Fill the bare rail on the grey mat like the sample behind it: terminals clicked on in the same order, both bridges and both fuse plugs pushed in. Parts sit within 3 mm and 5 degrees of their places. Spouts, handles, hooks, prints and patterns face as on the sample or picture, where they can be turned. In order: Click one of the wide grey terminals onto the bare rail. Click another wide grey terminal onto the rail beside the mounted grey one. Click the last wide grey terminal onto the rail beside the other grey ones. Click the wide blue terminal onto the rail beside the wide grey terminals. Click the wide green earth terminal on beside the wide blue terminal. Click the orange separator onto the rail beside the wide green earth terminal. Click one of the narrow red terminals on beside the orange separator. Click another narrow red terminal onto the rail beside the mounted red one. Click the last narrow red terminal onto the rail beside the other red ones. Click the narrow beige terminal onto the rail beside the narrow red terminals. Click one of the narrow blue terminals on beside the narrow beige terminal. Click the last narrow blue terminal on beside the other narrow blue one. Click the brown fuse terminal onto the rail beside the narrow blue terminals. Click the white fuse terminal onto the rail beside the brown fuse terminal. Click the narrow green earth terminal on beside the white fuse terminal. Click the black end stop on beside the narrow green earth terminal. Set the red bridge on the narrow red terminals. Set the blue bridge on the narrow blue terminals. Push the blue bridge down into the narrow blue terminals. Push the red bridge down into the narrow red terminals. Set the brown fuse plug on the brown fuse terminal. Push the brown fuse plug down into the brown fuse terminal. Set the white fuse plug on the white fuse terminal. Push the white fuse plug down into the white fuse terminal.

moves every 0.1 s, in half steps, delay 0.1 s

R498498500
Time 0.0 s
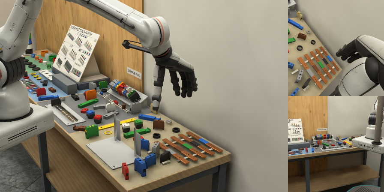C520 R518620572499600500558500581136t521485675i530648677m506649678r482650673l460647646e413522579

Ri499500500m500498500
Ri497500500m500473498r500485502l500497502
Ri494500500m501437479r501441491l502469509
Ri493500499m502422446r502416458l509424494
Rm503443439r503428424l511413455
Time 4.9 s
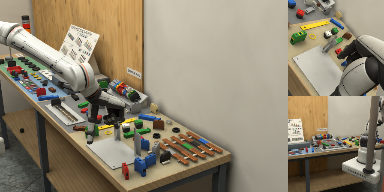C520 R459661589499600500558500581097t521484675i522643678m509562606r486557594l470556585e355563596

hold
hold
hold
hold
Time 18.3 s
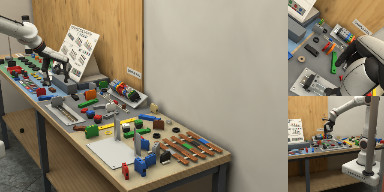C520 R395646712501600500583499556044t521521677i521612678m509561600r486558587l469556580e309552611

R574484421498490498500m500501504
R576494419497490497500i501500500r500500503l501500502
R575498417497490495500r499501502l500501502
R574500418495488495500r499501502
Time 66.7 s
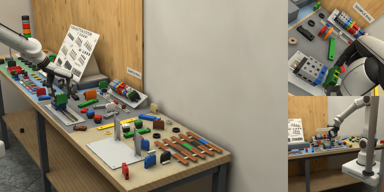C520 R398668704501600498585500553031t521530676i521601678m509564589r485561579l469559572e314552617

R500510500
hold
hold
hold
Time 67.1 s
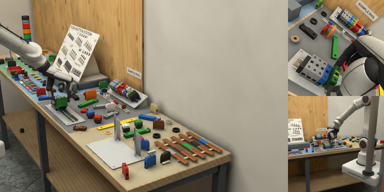C520 R397671704501600499585500553031t521530676i521601678m509564589r485561579l469559572e315552617

hold
R501498496
hold
hold
hold
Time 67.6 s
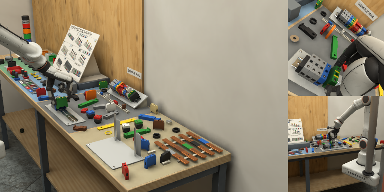C520 R398670704501600499585500553031t521530676i521601678m509564589r485561579l469559572e314552617

R498504502
R497508507502502502500
R495510507
R497510503
R498512502
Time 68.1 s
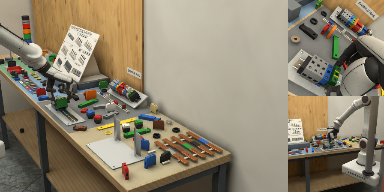C520 R397672705500600500585500552031t521530676i521601678m509564589r485561579l469559572e316552619

R498512502
R498512500
R498514500
R498516500
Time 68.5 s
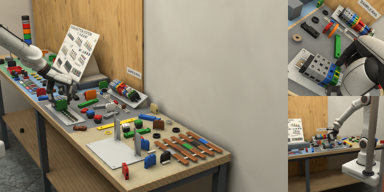C520 R397675706500600500585500552031t520530676i521601678m509564589r485561579l469559572e317552620

R498522498
R498522498
hold
hold
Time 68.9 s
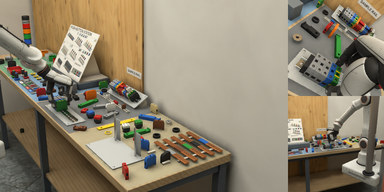C520 R397675706500600501585499552031t519530676i521601678m509564589r485561579l469559572e317552620

R499508496
R499496496
R500494498
R500492498
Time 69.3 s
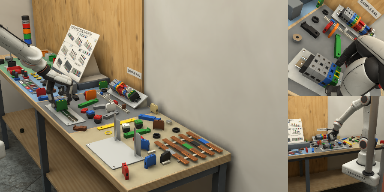C520 R397675706500600500585500552031t520530676i521601678m509564589r485561579l469559572e317552620

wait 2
R500496498t502520496i503479495
Rt501507499i501493499
R500484498t500499500i500501500
R500468502t500499500i500501500
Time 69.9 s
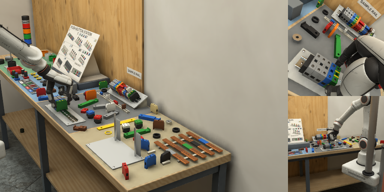C520 R397675706500600500585500552032t521530677i522602678m509564589r485561579l469559572e316552619

R509448510t500498500i500501500
R519440522t500499500i500502500
R536448543t500495500i500506500m500499505r500498503l501498503
R551462562t501493500i500509500m500499508r500499505l500498505
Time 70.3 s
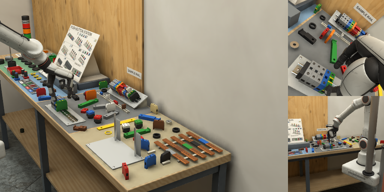C520 R400664709500600500585500552035t520527677i521604678m509564589r485561579l469559572e316552620

R560480575m499500510r500497510l501497509
R561490576500502500500m499500509
R562498576m500499508r500500505l501500504
R562500574m500499506r500500503l501500502
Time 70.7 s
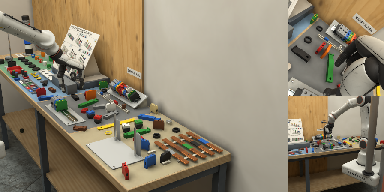C520 R413660725499600499586502551045t521521677i521612678m509563600r485558589l469556581e328556634

R560504573r500500503l501500502
R554506566l501500502
R545510555503502497500r500499502l501500502
R536514541r500499502
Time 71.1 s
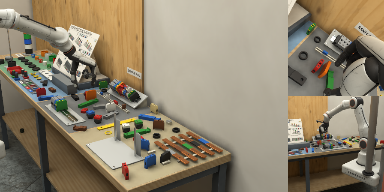C520 R425661740499600499586502551045t521521677i521612678m509562605r486558592l470556583e339563647

R520518524
R509518510
R502510502
hold
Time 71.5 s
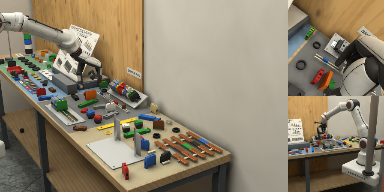C520 R429665745499600500586501551045t521521677i521612678m509562605r486557594l470556584e342565650

R500500498500500498500
hold
hold
R499512496
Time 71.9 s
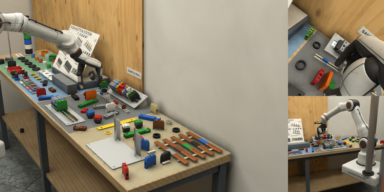C520 R429665745500600500586500551045t521521677i521612678m509562605r486557594l470556584e342565650

R499528496502498500500
R501540496
R501540496
R499534496
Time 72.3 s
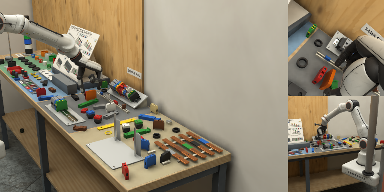C520 R430671745500600500586500552045t521521677i521612678m509562605r486557594l470556584e343567652

R498526498
R500514498
hold
hold
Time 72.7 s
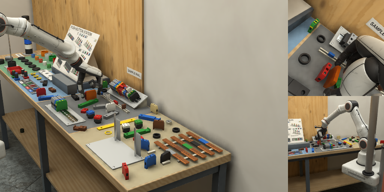C520 R430676745500600500586500552045t521521677i521612678m509562605r486557594l470556584e344567653

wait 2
Rt500503500i500497500
Rt500506500i500495500
Ri500495500
Rt500505500i500495500
